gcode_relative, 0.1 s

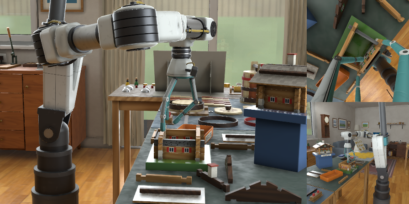R 435 -139 117, 0 0 -100, -100 4 0, 124, tips 0 17 189, 81 47 196, -81 47 195. Base. Camera 432 -1606 425, -5 99 -16, 100 6 1

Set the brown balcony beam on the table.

G91 G1 X0.0 Y0.0 Z0.0 A0.0 B0.0 C0.0 S134.5
M100 (index) 2.4 1.9 -0.4
M100 (middle) -3.4 2.1 -0.4
